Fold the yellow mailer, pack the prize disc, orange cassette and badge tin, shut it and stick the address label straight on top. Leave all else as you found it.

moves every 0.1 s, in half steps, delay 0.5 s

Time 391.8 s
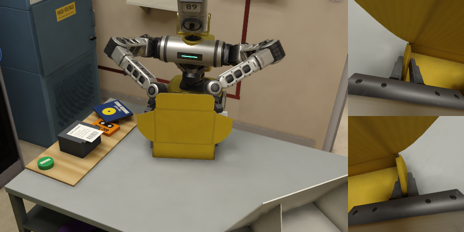C533 R486731554497588452400500506009e444663634 L541725550500586449400503506016e602655611

L502526498
L500522498502500498497
hold
L500520498
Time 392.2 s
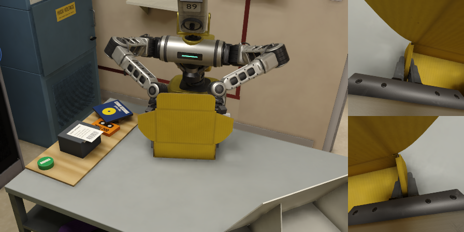C533 R487731554497588452400500506009e445663634 L543728550497586449400500506009e605660610

hold
hold
hold
R500502498500500500500 L500502498500500500504
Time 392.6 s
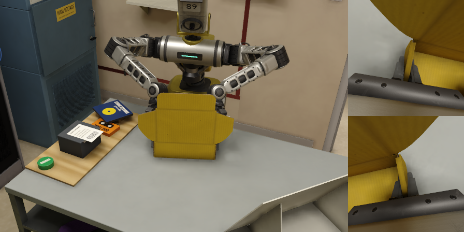C533 R487731554497588452400500506009e445663634 L543730550497587450400500506009e605661610

hold
hold
L500504498500500500497
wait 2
L502516498
L504532499
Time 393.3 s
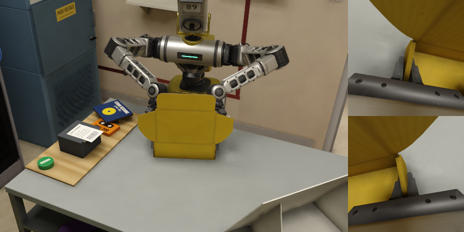C533 R487731554498588452400500506009e444663634 L543730550497587451400500506013e605661610

L506542499
L506548499
L506546499
hold
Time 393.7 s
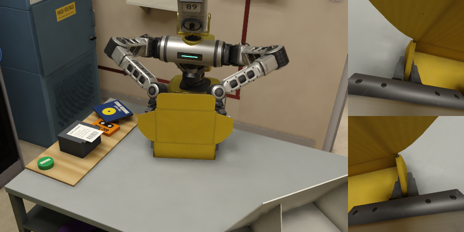C533 R487731554497588452400500506009e444663634 L542730550497587451400500506010e605661610

hold
hold
hold
L505546495
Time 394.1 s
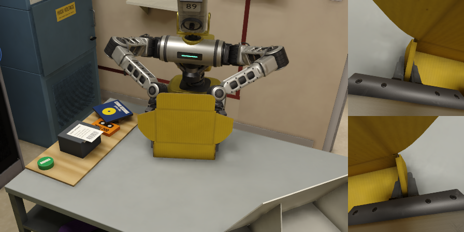C533 R487731554497588452400500507009e445663634 L542731550497587452400499505010e605662609

L505550495
hold
L507546495492500498504
L507522493490500500500
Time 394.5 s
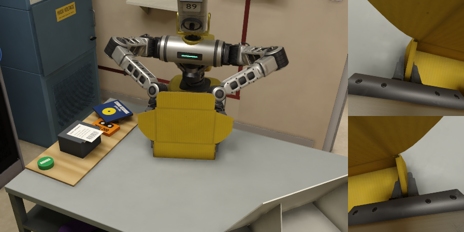C533 R487731554497588452400500507009e445663634 L542731551497589454400499506010e605662609

L508500491488500500500
L508494491
hold
hold
hold
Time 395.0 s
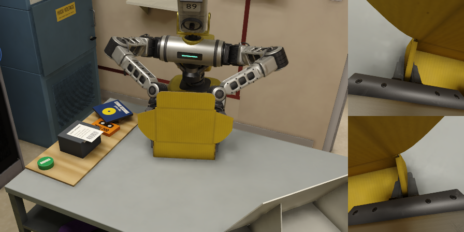C533 R487731554497588452400500507009e445663634 L542732551497589454400499506014e604662609

hold
hold
R498502498500500500521 L503504496498500500516
hold
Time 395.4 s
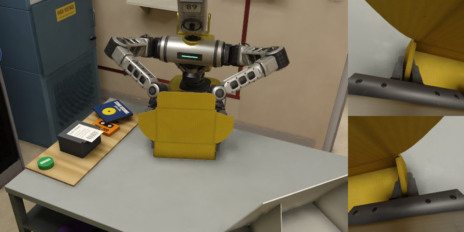C533 R487731554497588452400500506009e445663634 L543731550497587452400500506014e605662609

L502506498
R500504500
R500484500 L502488498
R500452500 L502454498e506478511
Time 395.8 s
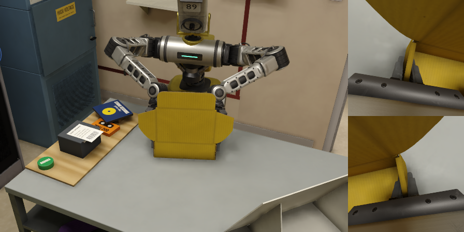C533 R487731554497588452400500506009e445663634 L543730550497587451400500506014e605661610

R500418500 L502420498e509466518
R500404500 L500404500e506462520
R486422520502506500497 L482422509502506502497e497470514
R460462555504516499500 L450462524505518503500
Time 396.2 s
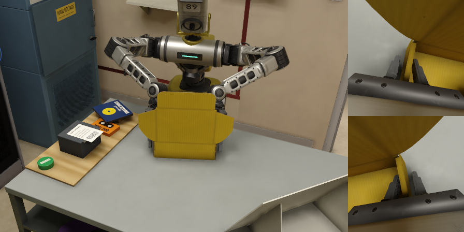C533 R487731554497588452400500506030e445663634 L543730550498587450400500505030e605661609

R441492580507524497496 L425490536507526504495
R435500587507528497500 L416500540507528506500
R439500590507528497497 L416500540509528506497
R441500588507526495500 L416500542509528504500
